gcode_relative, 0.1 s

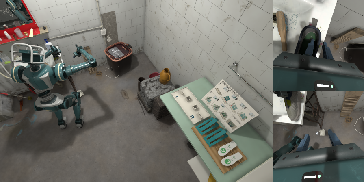R 476 -247 842, 30 50 -81, 67 -72 -19, 62. L 617 52 764, 46 24 -85, 48 -88 2, 28. Base. Camera -1101 -903 2292, 56 -4 -83, -8 -100 0

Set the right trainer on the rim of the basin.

T1 G91 G1 X8.3 Y-15.2 Z-2.3 A-2.5 B0.8 C-6.9 S62.1
T2 G91 G1 X-4.3 Y-2.7 Z13.9 A0.0 B0.0 C0.0 S28.5
